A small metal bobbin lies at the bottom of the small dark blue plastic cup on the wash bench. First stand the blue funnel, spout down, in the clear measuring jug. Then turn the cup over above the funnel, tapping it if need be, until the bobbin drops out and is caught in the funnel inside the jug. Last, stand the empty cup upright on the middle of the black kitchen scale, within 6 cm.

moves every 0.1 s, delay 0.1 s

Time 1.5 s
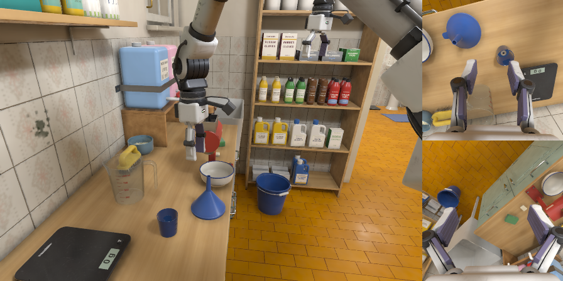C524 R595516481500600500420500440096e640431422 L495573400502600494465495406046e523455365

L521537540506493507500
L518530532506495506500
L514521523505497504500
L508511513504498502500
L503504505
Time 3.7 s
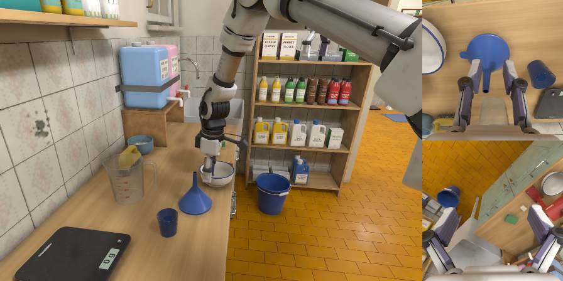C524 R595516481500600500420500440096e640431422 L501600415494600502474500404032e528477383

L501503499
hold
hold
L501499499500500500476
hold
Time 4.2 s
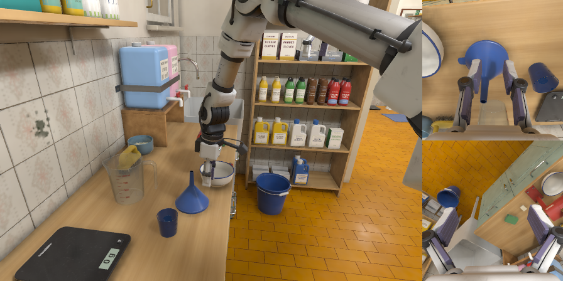C524 R595516481500600500420500440096e640431422 L501602415493600502474500404031e527477384

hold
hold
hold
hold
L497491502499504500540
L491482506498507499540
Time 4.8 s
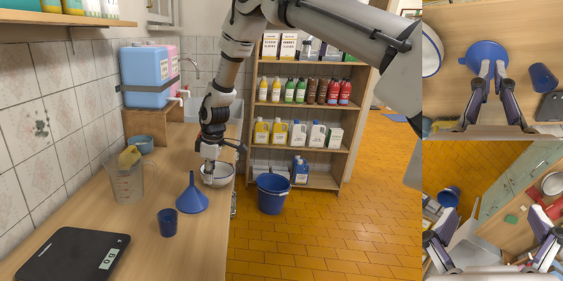C524 R595516481500600500420500440096e640431422 L501601415493600502472500404006e528477384

L481471511499507499540
L473467514500504500500
L472471512501500501500
L476480509501497501500
L487490503501497501500
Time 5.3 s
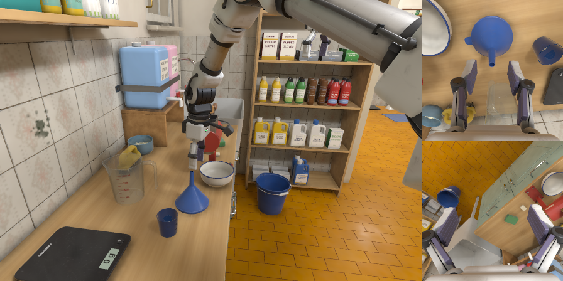C524 R595516481500600500420500440096e640431422 L490588421494600502468500405046e523473379

L496496501
hold
hold
hold
hold
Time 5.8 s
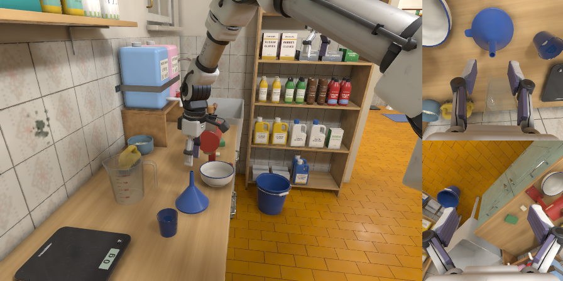C524 R595516481500600500420500440096e640431422 L489587422493600502469500405046e523472379

L500505499500500500494
L500512499500500500488
L499521499
L499525500
L499527499
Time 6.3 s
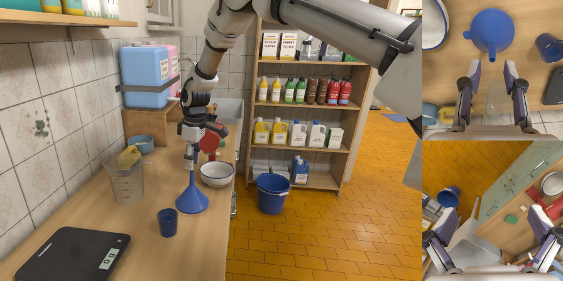C524 R595516481500600500420500440096e640431422 L488593422493600502469500405034e522476380

L499522499501499500500
L500516499
L501509499
L501503499
hold
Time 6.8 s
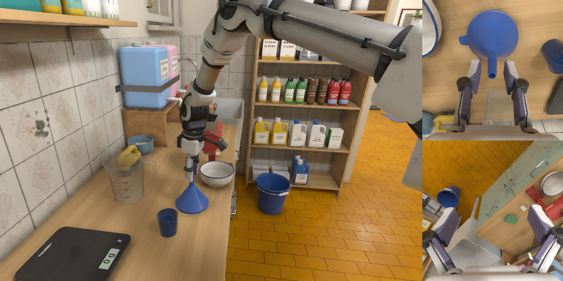C524 R595516481500600500420500440096e640431421 L488602422494600502470500405034e520484382

hold
L501499499500500500474
hold
hold
hold
hold
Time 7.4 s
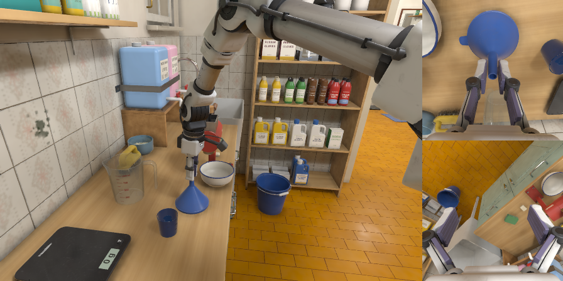C524 R595516481500600500420500440096e640431422 L488602422493600502470500405016e520484382

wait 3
L500493499500501500500
R500501498500502501492 L500486498
R497504497498507503500 L501480495500504502500
R494507495496513505486 L502478492500507504500
R489511493494521507500 L504480489501512506500
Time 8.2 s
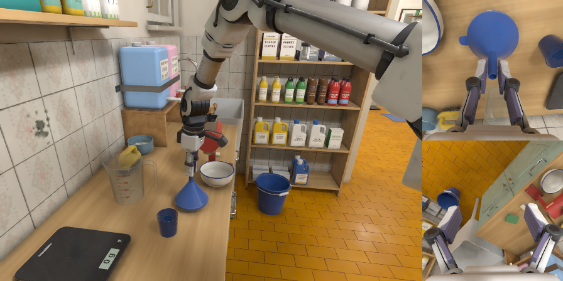C524 R594517480497600497415496447082e640432423 L488595420491600503464500407016e521478380

R486514491492528508494 L505485486501515507500
R483516490490532508500 L508489485501516508500
R483516490488533508494 L510491486501516507500
R483515490487534508500 L512492488502516506500
R484514490486534507494 L514493489502516505500
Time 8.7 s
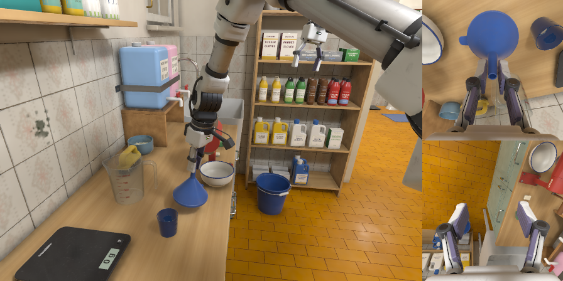C524 R585525476480597486402480499070e639435427 L492590414481598510441496419016e526468378

R484514490485533505500 L516494491502516504500
R485514490485533504494 L517495492503515502500
R484514491484533504500 L517496492503515501500
R485514491483532503494 L517497492503514501500
R485513491482532502500 L518497494504514501500
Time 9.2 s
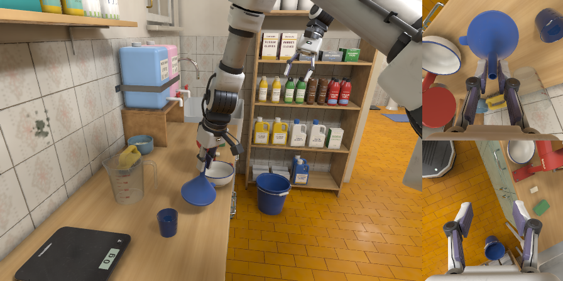C524 R577532472464590477420482557053e637438431 L500587411480596520422496437016e531462377

R486513491482532501494 L519497495504514500500
R486513492482532500500 L520498496504515499500
R487513492481531500495 L520498497504514499500
R487513492480531499500 L520499499505514499500
R487512492479531499496 L520498501505515499500
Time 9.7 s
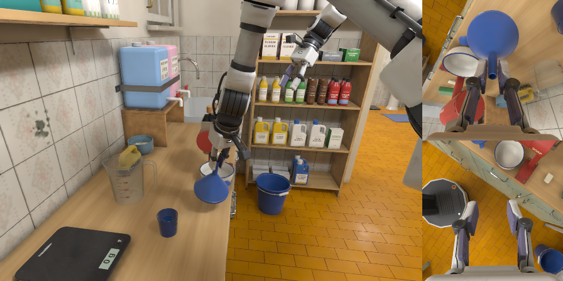C524 R570539468450583473462507592042e634442435 L509586411486594531409500458016e536460378

R487513493479530498500 L519498503505515499500
R488513493479530498500 L519497504505515500500
R489513493479529497500 L518497506506516500500
R489512493478529497500 L518496508506517500500
R489513493478529497500 L517496510507517500500
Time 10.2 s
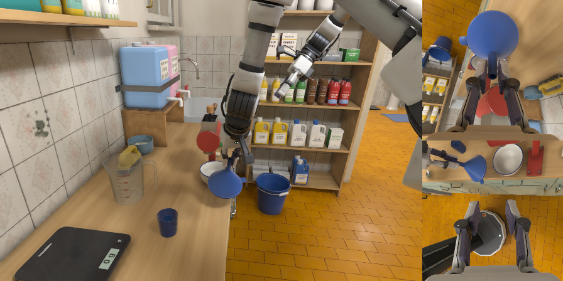C524 R564546465440575472511543590038e629447437 L519585414495591541401502484016e539459379

R489513494477528497497 L517496512507517501500
R489513494477528497500 L516495514508518502500
R489513494477527496500 L515494517509519503500
R490513494477527496500 L514493519510519504500
R490514494476527497500 L513493520510520505500
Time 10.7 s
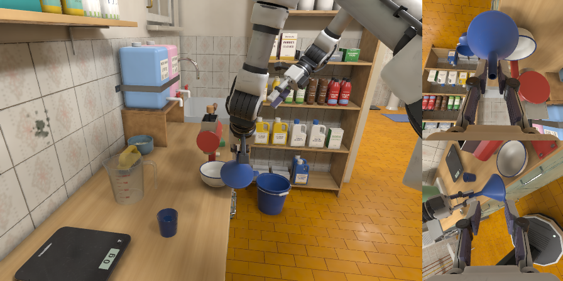C524 R558553463432568474551570551035e623452439 L526582422506585553401498515016e542460381

R490514494476528497500 L513492523511521506500
R490514494476527497500 L512491526512522507500
R491513495476527497500 L511489528514523508500
R491513495476526498500 L511487530515524510500
R490513496476526498500 L510485532517525512500
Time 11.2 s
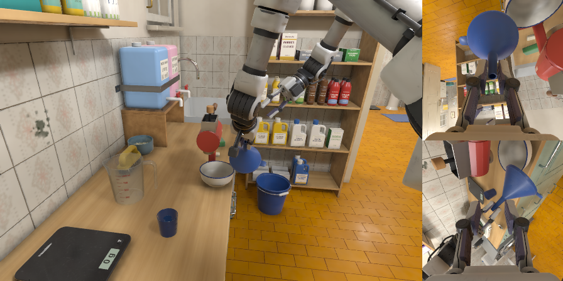C524 R553560461424562481565576491035e617458439 L532578435518574565415479548016e543463383

R491513496476525499500 L510484533518524514500
R492512496477524499500 L509483533519523515500
R493511496479522500500 L508483531518521514500
R495508497485517500500 L506485524515517511500
R496505497490511500500 L504489515511512508500
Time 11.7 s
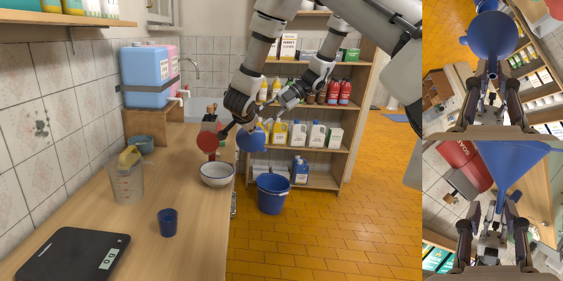C524 R548567460419558489552562441035e611463437 L537570451529559575446446564016e544466386

R498501498495505500500 L502494507
R500500498 L501497502502502502500
hold
hold
hold
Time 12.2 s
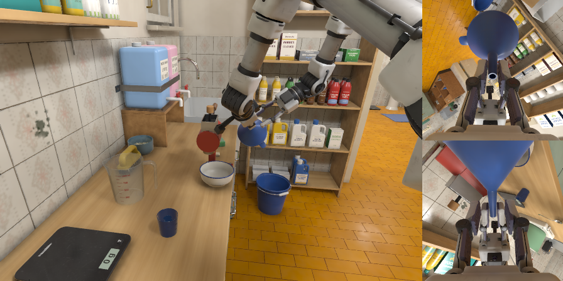C524 R548567460419557490550559436035e610464437 L537569453531557576451441564016e544467386

hold
hold
R501498498
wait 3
R496503498
R490507497500501500493
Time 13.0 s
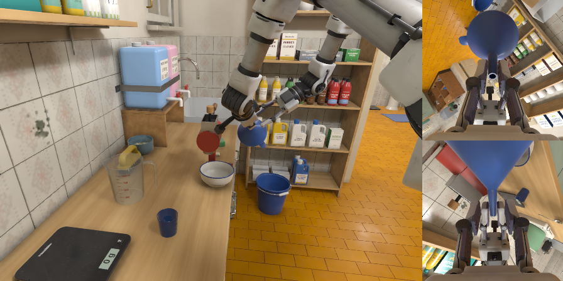C524 R547567459419557490550559436035e609464437 L537569453531557576451441564016e544467386

R484511497
R481513497 L500499499501500500500
R484511497
R490506497
R497502498
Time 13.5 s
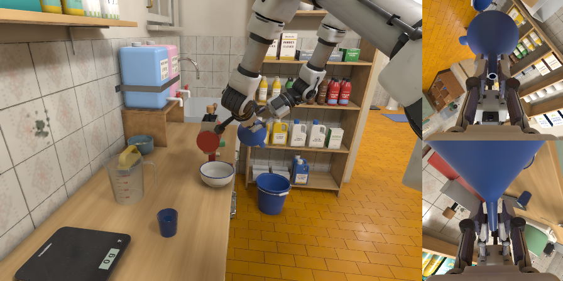C524 R540573459419558490549559436028e603470435 L537569453531556576451440564016e544467386

hold
R501499499500500501500
R501499499500500501480
hold
hold
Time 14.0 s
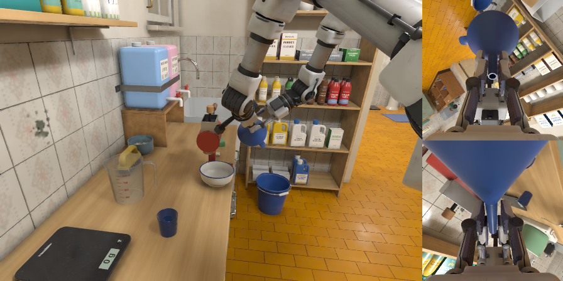C524 R539573459418557490549559436017e603471435 L537569453531557576451440564016e544467386

hold
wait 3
L500499499500500500518
hold
hold
hold
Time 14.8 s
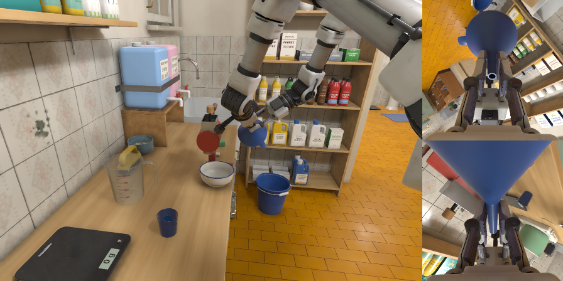C524 R539573458418557490549559436017e603471435 L537569453531557576451441564033e544467386

L501499498
L499496494
R500499499501500500500 L497491488
R501499498503497500500 L494486482
R502498498507493500500 L493484480501501499503
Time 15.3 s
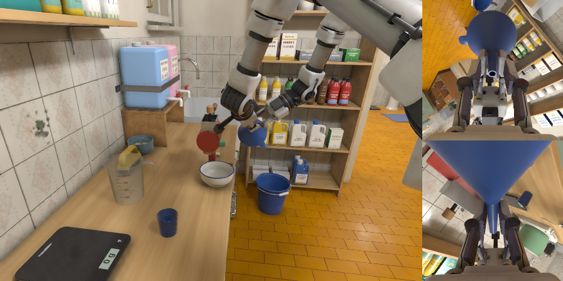C524 R539573459418557491549560436017e603471435 L536567450531557576451440564034e542464383

R505498497513487500500 L495486483502503499500
R506498497519481500500 L497488488502505499500
R508499497522477501500 L499491493502507499500
R508499497524474501500 L500492495503508500500
R509501496524473502500 L501493496504509501500
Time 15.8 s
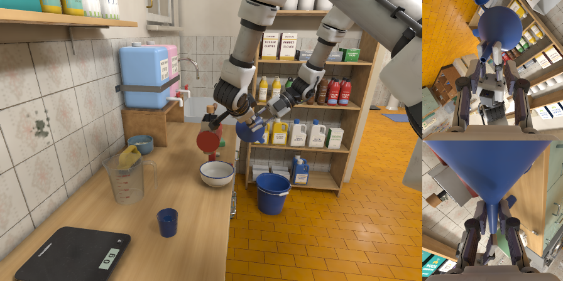C524 R542573458422560484562573471017e605469437 L533561444537554576455439565037e535460378

R509501496524472502500 L500493496504510503500
R509502496524472502500 L499493495503511504503
R508502497524472503500 L499494495503511505500
R508503497523472503500 L499494495504511506500
R509503497522472504500 L499494495504511507500
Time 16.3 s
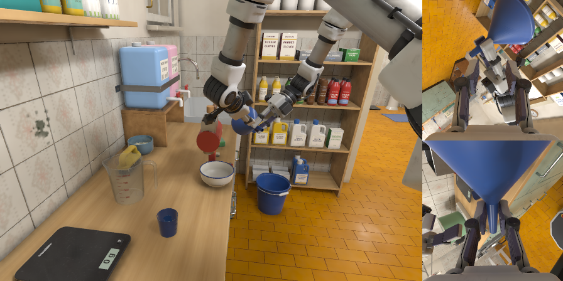C524 R546574456429566474558575533017e607469439 L533558442547552571471433568040e530460375

R509503498522471504500 L498494494504512508500
R508503498521471505500 L497494494504512508500
R507503498520471505500 L496494495504511509500
R507503498520470506500 L496495495504511509503
R507502498519470506500 L496496495504511509500
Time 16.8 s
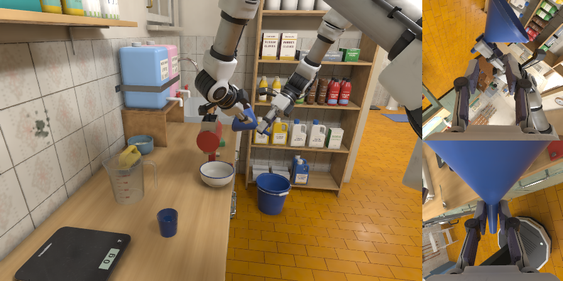C524 R549576456439572466523556579017e608470440 L531556440553554565494426567040e527458372

R507502498518470507500 L495496495504511509500
R506502498517470507500 L495496495504511510500
R506502497516469508500 L495497496504510510500
R506501496515468509500 L495497497504510509500
R506501496514467510500 L495498497504509509500
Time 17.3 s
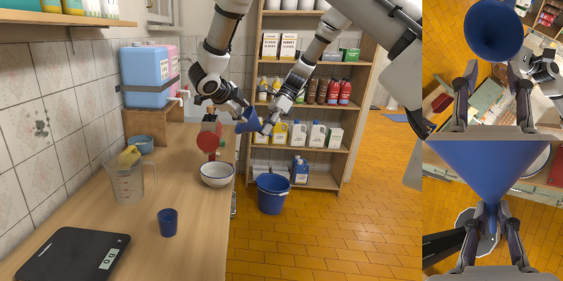C524 R552577455450576459470529591017e608471441 L528554438555559559519422560043e525457369

R505499495512467510500 L495498498505508508500
R505498494510467510500 L496498499505507507500
R505497492508469511500 L497499499504507506500
R505497492506471511500 L498500500503505505500
R504497493504477509500 L499500500502503504500
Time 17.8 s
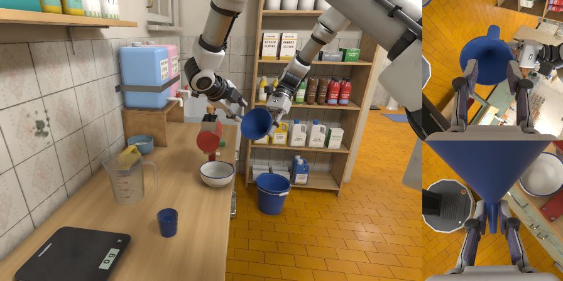C524 R554577452462577449422504563017e607474442 L525554438556561556536421550043e524457369

R503497495502484506500 L500499501502502502500
R502498496 L501499500
R501498498500497501500
hold
R501499499
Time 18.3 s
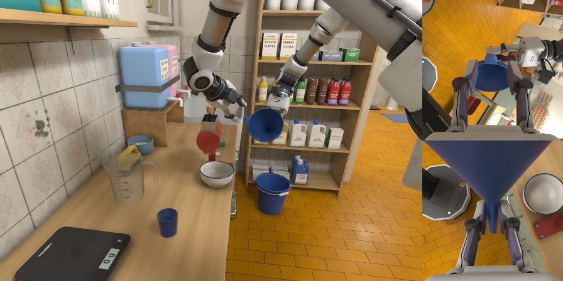C524 R555576451467576444412496546017e606475442 L525554438556561556539421548043e524458369

hold
hold
hold
R502499499 L502499499
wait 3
L505504503501501501497
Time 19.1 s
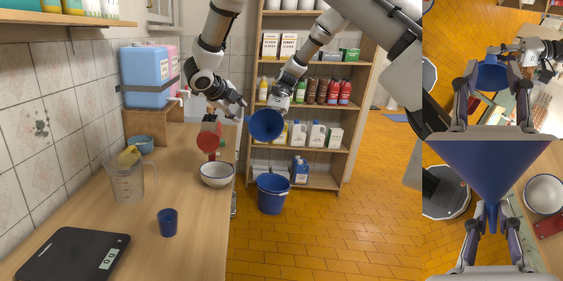C524 R555576451467576444412496547017e606475442 L525554438556561556539421548043e524457369

L508508507501501502494
L512513511501502502500
L514514512
L513513510501501501500
L508507506
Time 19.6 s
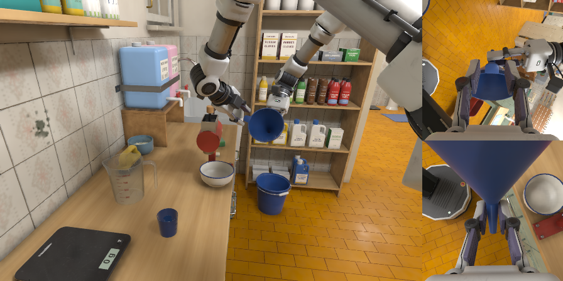C524 R555576451467576444412496547017e606475442 L530560443556562555542422546037e528462375

L504503502
hold
hold
L501499498500500500473
hold
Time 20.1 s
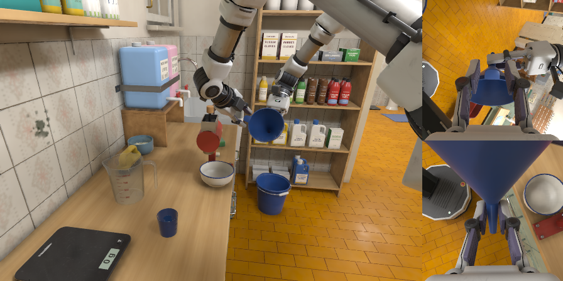C524 R555576451467576444412496547017e606475442 L531561444555562556542421545033e529463376

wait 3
L501499499
hold
hold
R501499499500500500523
hold
hold
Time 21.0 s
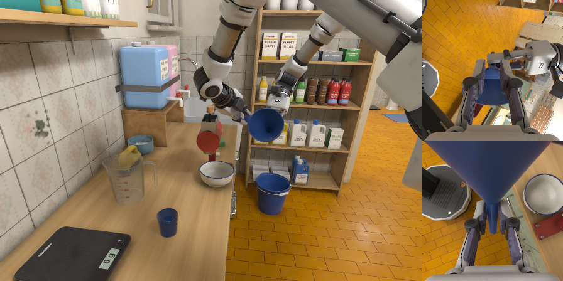C524 R555576451467576443412496547030e606475442 L531561444555562556542421545021e529463376

hold
R502496501
R504491505
R508485510 L500498500500499500500
R511480514 L498497501500497499500
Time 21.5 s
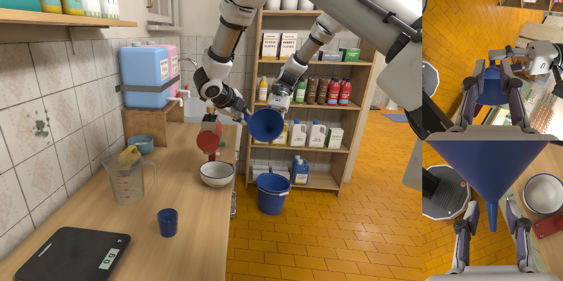C524 R556574452467576443412496547040e608473443 L531561444555562556542421545021e529463376

R513479514 L491492503500491496500
R514482510500498500500 L482486506501483492500
R513486505500497500500 L472480507501476488500
R512489502500497500500 L464477508500470486500
R512490501499497499500 L460476507500467484500
